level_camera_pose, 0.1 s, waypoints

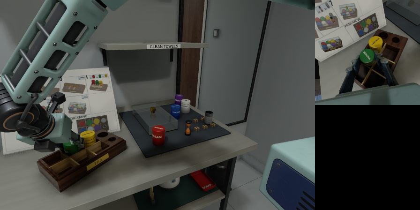R -281 317 472, -8 73 68, 99 0 12, 48. Camera 393, 0 36 93, 100 0 0
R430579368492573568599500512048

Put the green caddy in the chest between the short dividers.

R430579368492573568599500512038
